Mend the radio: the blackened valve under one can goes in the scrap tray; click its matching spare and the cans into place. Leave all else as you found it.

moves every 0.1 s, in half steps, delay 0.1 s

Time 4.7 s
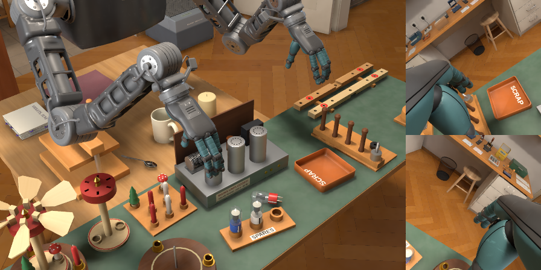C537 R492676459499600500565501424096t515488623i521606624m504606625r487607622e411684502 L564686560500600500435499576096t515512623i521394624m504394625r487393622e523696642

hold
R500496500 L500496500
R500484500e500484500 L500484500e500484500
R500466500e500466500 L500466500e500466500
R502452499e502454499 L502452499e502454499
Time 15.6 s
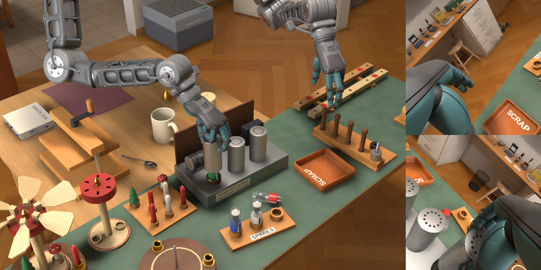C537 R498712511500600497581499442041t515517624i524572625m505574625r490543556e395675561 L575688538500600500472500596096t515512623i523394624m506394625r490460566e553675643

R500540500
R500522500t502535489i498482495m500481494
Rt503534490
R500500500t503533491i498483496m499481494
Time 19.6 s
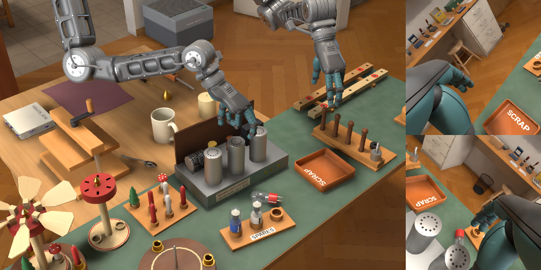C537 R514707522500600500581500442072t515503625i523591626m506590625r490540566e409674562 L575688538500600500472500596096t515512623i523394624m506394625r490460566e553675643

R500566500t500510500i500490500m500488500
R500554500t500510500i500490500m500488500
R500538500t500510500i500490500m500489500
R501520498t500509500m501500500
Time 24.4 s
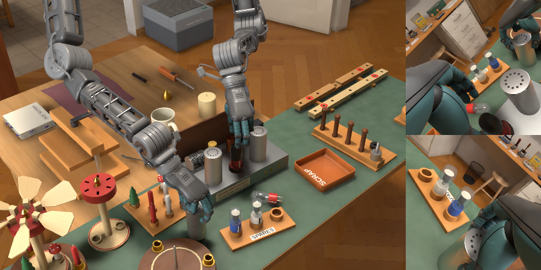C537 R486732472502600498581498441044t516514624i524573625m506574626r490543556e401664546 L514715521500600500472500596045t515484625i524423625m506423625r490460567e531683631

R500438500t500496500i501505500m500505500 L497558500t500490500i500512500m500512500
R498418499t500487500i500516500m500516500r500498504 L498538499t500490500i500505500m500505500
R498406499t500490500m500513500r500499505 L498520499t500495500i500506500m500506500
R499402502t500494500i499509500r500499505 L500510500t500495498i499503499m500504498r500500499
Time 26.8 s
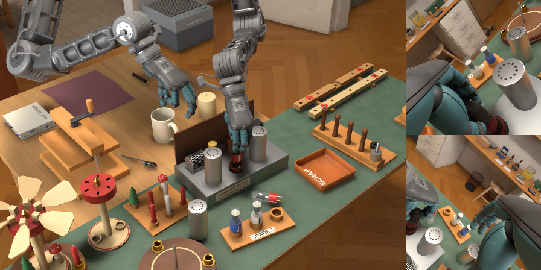C537 R476678510500600500581500441071t515504625i524590625m506590626r490540566e376663549 L514717521500600500472500596025t515475624i524435625m506434625r490457556e530683631

L544440448t502473491m500514494
L569448449499494504500t503471490i498514496m500515494
L590466468496488507500t503469488i498515495m499516493
L608492499495482509500t503468488
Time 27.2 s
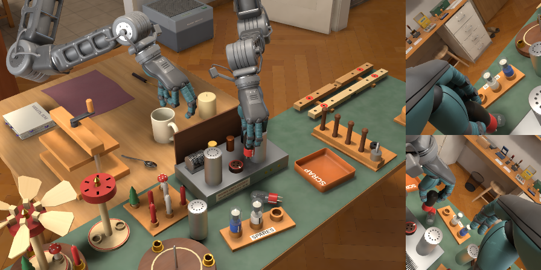C537 R476678510500600500581499441071t515504625i524590625m506590626r490540566e376663549 L525707512498600499469500595025t515474624i524435625m506434625r490457556e533682622

L616510524494480510500t503469489
L617520536494478513500t503470489
L617524538494476513500t503471490i498514495
L617526536494476513500t503472490m501515494
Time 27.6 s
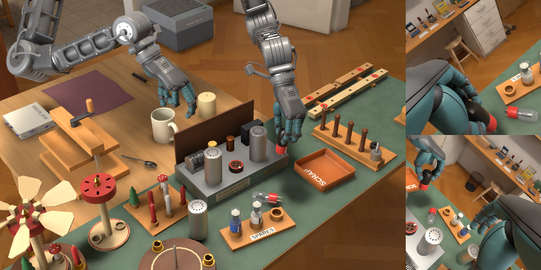C537 R476678510500600500581500441071t515504625i524590625m506590626r490540566e376663549 L551709517489599494454501589025t515474624i524436625m505434625r490457556e541680630

L611530536494478510500i498513495m501514494e527492539
L589548528495482509500t503473491i498513496
L564568520498486506500
L532568509497492503500
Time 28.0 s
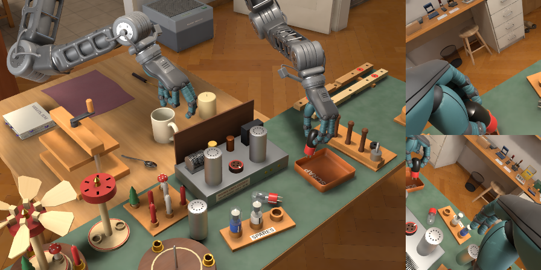C537 R476678510500600500581500441071t515504625i524590625m506590626r490540566e376663549 L569717522484598489443500582025t515475624i525436625m507434625r490457556e545679636

L510554503
L500530500
hold
hold
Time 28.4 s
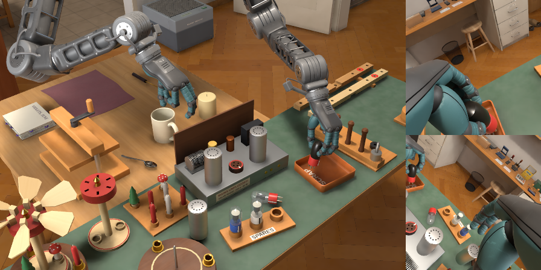C537 R476678510500600500581500441071t515504625i524590625m506590626r490540566e376663549 L571726523483598487441500581025t515475624i525436625m507434625r490457556e543680637

L500498500t503474492i497512496m499513495
L502502501t503478493i497510497m499511496
L507518504t502483496i498507498m499509497
L510536506t502487497i499506498m500507498
L507544504t501490498i499504499m500506498
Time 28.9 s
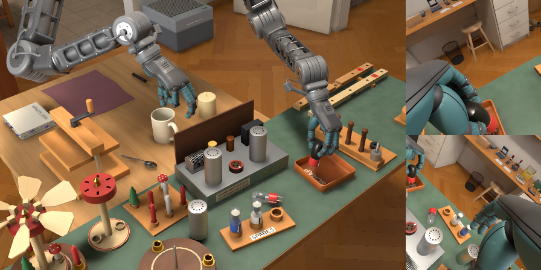C537 R476678510500600500581500441071t515504625i524590625m506590626r490540566e376663549 L572728523483598488441500581025t515475624i524435625m506434625r490457556e543679637

L500542500t501491498i499503499m500505498
L503536500t501493499m500504499
L510530506t501494499i500502499m500503499
R500500500 L521524515t500494499r500501501
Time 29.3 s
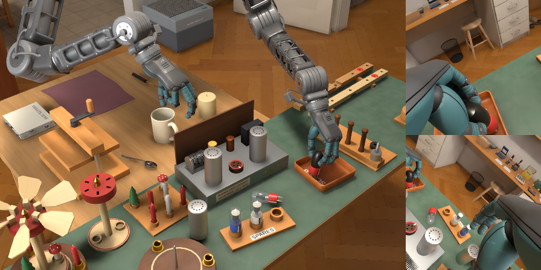C537 R476678510500600500581500441071t515504625i524590625m506590626r490540566e376663549 L573736524483598487441501581027t516476624i523435625m506434625r490457556e543680637

L526530525502500501500t500495499
L526534525t499495499i500502500m500503499r500501502
L526536519t499495499
L521536515i499501500m500503499r500501502
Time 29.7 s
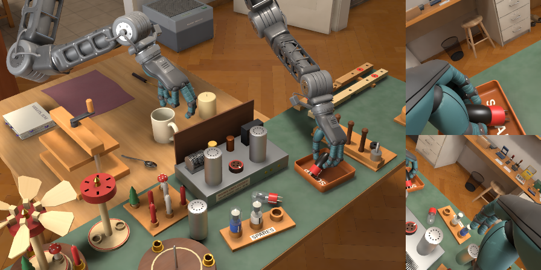C537 R476678510500600500581500441071t515504625i524590625m506590626r490540566e375663549 L579742528483598488441500581028t515477624i524434625m506433626r490458558e545679638

L514534512t500495499
L506524505
Lr500500501
Lm500502499
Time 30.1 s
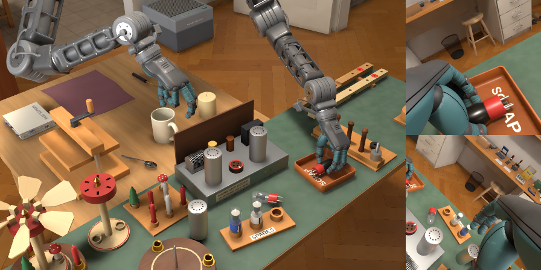C537 R476678510500600500581500441071t515504625i524590625m506590626r490540566e375663549 L582748530483598487441500581029t515478624i523433625m506434625r490459559e546678638

L499502502
Lt500496500m500501500
Lt500499500i500501500m500501500
Lt500501500i500499500m500499500
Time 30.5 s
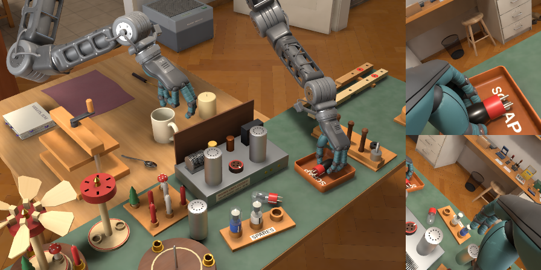C537 R476678510500600500581500441071t515504625i524590625m506590626r490540566e375663549 L582748530483598487441500581030t515478624i523433625m506433625r490458560e546679638

Lt500503500i500497500m500497500
L500500500t500505500i500495500m500495500
Lt500515500i500482500m500482500r500501503
Lt500515500i500480500m500480500r500501504
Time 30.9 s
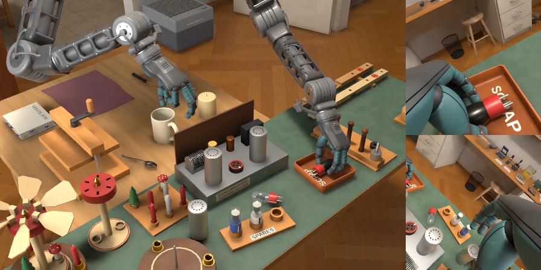C537 R476678510500600500581500441071t515504625i524590625m506590626r490540566e376663549 L581748530483598488441500581038t515482625i523429625m506429625r490458560e546679638

Lr500501504
Lr500500503
Lr500500502
hold
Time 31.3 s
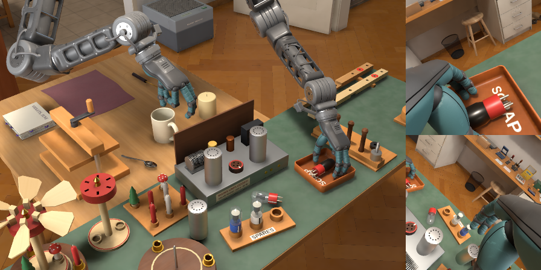C537 R476678510500600500581500441071t515504625i524590625m506590626r490540566e376663549 L582748530483598488441500581070t515496624i523411625m506411625r490460565e546679638

hold
L500496500
L500484500
L498466499500502500500
L489440491500510500500
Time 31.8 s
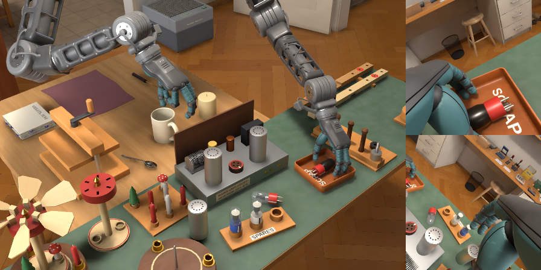C537 R476678510500600500581500441071t515504625i524590625m506590626r490540566e376663549 L581745530483598488441500581070t515496624i523411625m506410625r490460565e546678639

L476422479500520497500
L456428463498536496500
L440448450497550495500
L433466443495556496500
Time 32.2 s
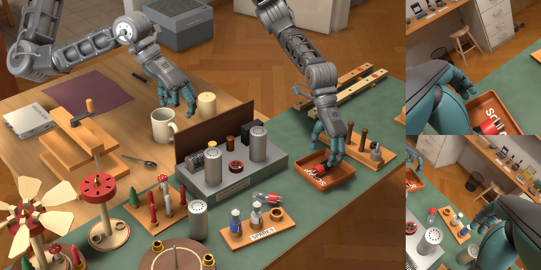C537 R476678510500600500581500441071t515504625i524590625m506590626r490540566e375663549 L573731523483598491462502592070t515496624i523411625m506410625r490460565e553675638

L434476442495556496500
L433488443495556496500
L433494443494556498500
L433498443494556498500
